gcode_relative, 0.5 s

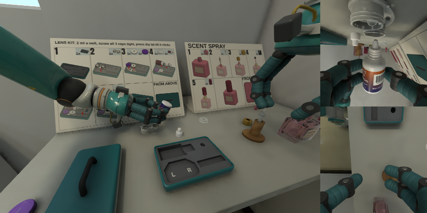R 313 -289 131, -1 0 -100, 100 6 -1, 32, tips 0 -25 145, 12 24 147, -12 24 147. L 467 -95 66, -13 -95 -27, 99 -14 0, 26, tips 0 22 145, 12 -21 146, -12 -21 147. Base. Head -14 26. Camera 194 -23 216, 87 -22 -44, -25 -97 0

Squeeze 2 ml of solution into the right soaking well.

T1 G91 G1 X0.0 Y0.0 Z0.0 A0.0 B0.0 C0.0 S32.2
T2 G91 G1 X0.0 Y0.0 Z0.0 A0.0 B0.0 C0.0 S11.2
